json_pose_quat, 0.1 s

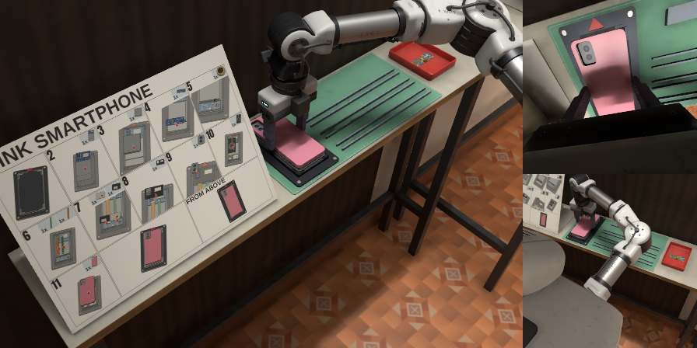R 714 277 37, 0 0 -100, 9 -100 0, 73. Base. Camera 94 782 783, 55 -40 -74, -58 -81 1
{"arm": {"position": [0.714, 0.277, 0.037], "rotation": [0.002, -0.999, -0.047, 0.002], "gripper": 0.073}, "base": [0.000, 0.000, 0.000]}

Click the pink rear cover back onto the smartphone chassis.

{"arm": {"position": [0.715, 0.276, 0.033], "gripper": 0.063}}
